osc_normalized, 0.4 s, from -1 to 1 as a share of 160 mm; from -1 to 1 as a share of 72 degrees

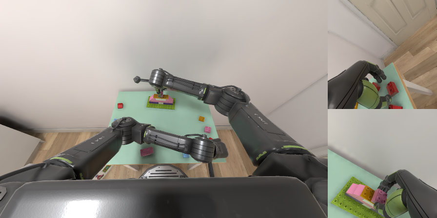R 563 13 847, -1 -2 -100, 99 -14 -1, 26, tips 15 25 124, 23 65 125, 6 66 125, -10 42 56, -22 41 51. L 211 -224 803, 16 2 -99, -10 100 0, 37, tips 15 -21 125, 24 -73 125, 6 -73 125, -10 -40 66, -21 -39 59. Base. Head -1 55. Camera 95 -2 1347, 57 -1 -82, -2 -100 0

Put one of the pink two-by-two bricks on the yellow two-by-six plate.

[0.010, -0.022, -0.039, 0.000, 0.000, 0.000, 0.76, 0.000, 0.000, 0.000, 0.000, 0.000, 0.000, 0.000, 0.000, 0.000, 0.000, 0.000, 0.000, 0.000, 0.000, 0.000, 0.000, 0.000, 0.000, 0.000, 0.000, 0.000, 0.22, 0.000, 0.000, 0.000, 0.000, 0.000, 0.000, 0.000, 0.000, 0.000, 0.000, 0.000, 0.000, 0.000, 0.000, 0.000, 0.000, 0.000, 0.000, 0.000, 0.000]
